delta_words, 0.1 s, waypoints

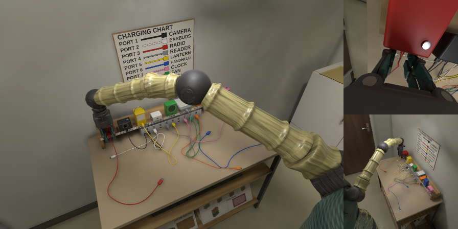R -362 738 722, 3 100 -5, 92 -1 39, 29. Base. Camera 852, -4 64 76, 100 5 0

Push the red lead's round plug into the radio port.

R right 6 up 17 near 7 tipaway 0 open 1 B500500500
